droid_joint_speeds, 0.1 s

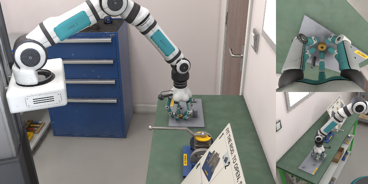R joints -4 58 84 0 37 -43, 658 38 873, 0 0 -100, 69 73 0, 39, tips 0 -29 146, 27 -9 146, 16 22 146, -16 22 146, -27 -9 146. Torso joints 802. Camera 198 -1186 1640, 19 88 -44, 97 -24 -5

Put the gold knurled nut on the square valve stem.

[0.00, 0.00, -0.01, 0.00, 0.01, 0.00, 0.80, 0.000, 0.000, 0.000, 0.000, 0.000, 0.000, 0.000, 0.000, 0.000, 0.000, 0.000, 0.000, 0.000, 0.000, 0.000, -0.001]
